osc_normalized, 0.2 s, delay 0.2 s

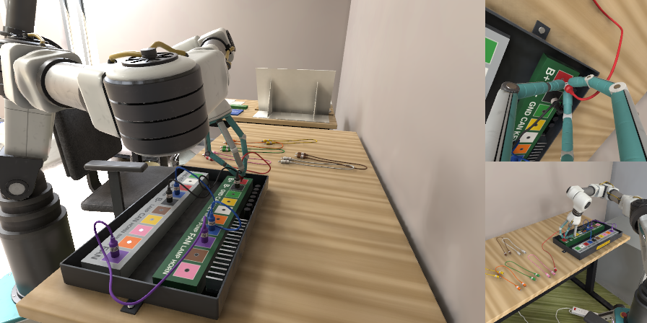R 496 -293 61, 34 -21 -92, 69 -61 40, 7, tips 0 -8 198, 11 4 199, -8 7 199. Base. Camera 187 -887 346, 44 82 -36, 89 -46 2

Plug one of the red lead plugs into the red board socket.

[-0.001, 0.004, -0.004, 0.000, 0.000, 0.000, 0.88, 0.000, 0.000, 0.000, 0.000, 0.000, 0.000, 0.000, 0.000, 0.000, 0.000, 0.000, 0.000]
